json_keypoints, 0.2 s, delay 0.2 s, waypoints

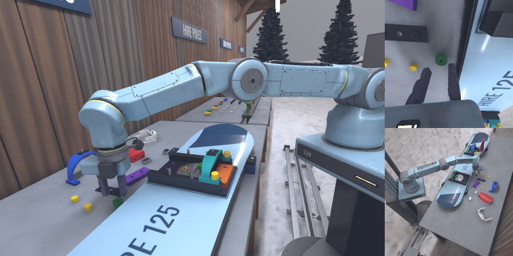R 788 -16 51, 1 1 -100, -92 40 0, 36. Base. Camera 715 425 325, -25 -92 -30, -96 28 -7
{"arm": {"points": [787.0, -16.7, 171.1, 813.5, -26.6, 51.2, 762.3, -4.5, 51.0]}, "base": [0.0, 0.0, 0.000]}

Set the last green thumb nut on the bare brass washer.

{"arm": {"points": [785.7, -18.7, 153.6, 812.2, -28.9, 33.7, 761.2, -6.3, 33.5]}, "base": [0.1, 0.1, 0.001]}
